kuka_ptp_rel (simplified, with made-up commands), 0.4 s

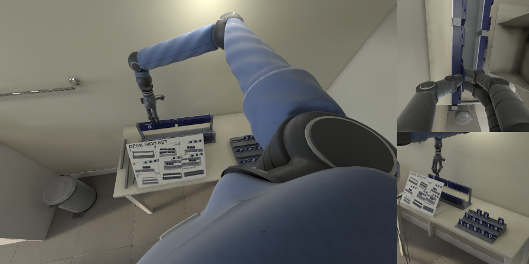R joints 89 40 -109 87 -71 5 -11, 813 -289 228, -7 5 -100, -85 52 8, 0, tips 0 -10 175, 15 10 177, -15 10 177. Torso joints 886. Base. Head -41 52. Camera 115 -57 954, 46 -40 -79, -65 -76 0

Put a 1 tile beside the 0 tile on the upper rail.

PTP_REL {A1 -0.46, A2 -0.17, A3 -0.06, A4 -0.43, A5 0.36, A6 -0.19, A7 -0.23}
